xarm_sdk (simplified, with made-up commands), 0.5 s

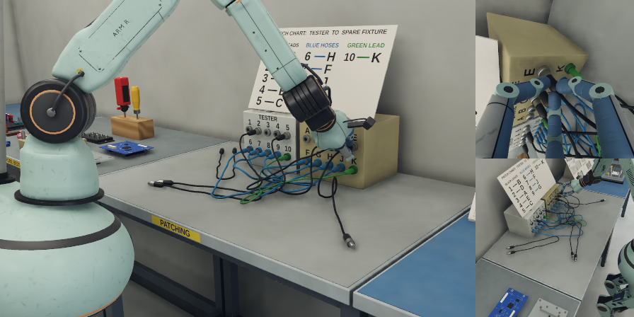R 542 -264 114, 80 15 -58, -60 21 -77, 8, tips 0 -16 147, 9 6 141, -9 5 142. Base. Camera -468 -923 415, 68 69 -26, 70 -71 -4
arm.set_servo_cartesian([542.0, -263.9, 113.8, -127.2, 14.9, -90.3])
arm.set_gripper_position(50)
arm.move_thumb(0.0, -15.5, 146.7)
arm.move_index(8.9, 5.7, 141.3)
arm.move_middle(-9.0, 5.1, 142.1)
base.move(0.0, 0.0, 0.0)

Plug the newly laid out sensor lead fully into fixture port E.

arm.set_servo_cartesian([538.7, -264.0, 112.8, -126.7, 14.8, -90.1])
arm.set_gripper_position(208)
arm.move_thumb(0.0, -21.4, 146.6)
arm.move_index(20.3, 12.0, 147.0)
arm.move_middle(-24.8, 14.2, 148.6)
base.move(0.4, 0.0, 0.0)
